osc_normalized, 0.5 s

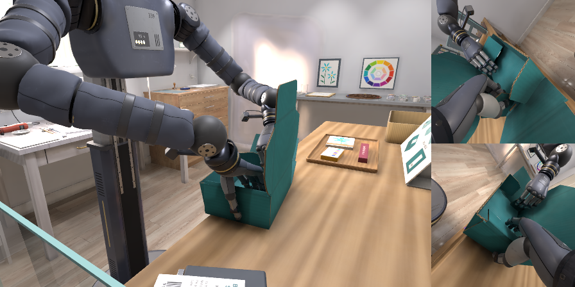R 506 -112 879, 22 4 -97, -11 99 1, 77, tips 19 22 125, 22 116 118, 5 114 124, -14 115 119, -29 90 109. L 492 95 890, 32 0 -95, -4 100 -1, 0, tips 18 -44 122, 21 -56 126, 4 -51 124, -12 -48 121, -28 -51 110. Base. Camera 755 -585 1195, -54 79 -29, 83 56 -2

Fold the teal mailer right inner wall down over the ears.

[-0.046, -0.010, 0.080, -0.026, 0.194, 0.028, -0.24, 0.004, 0.025, 0.004, 0.000, 0.000, 0.000, 0.000, 0.000, 0.000, 0.000, 0.000, 0.000, 0.000, 0.000, 0.000, 0.000, 0.000, 0.000, 0.000, 0.000, 0.000, 1.00, 0.000, 0.000, 0.000, 0.000, 0.000, 0.000, 0.000, 0.000, 0.000, 0.000, 0.000, 0.000, 0.000, 0.000, 0.000, 0.000, 0.000, 0.000]
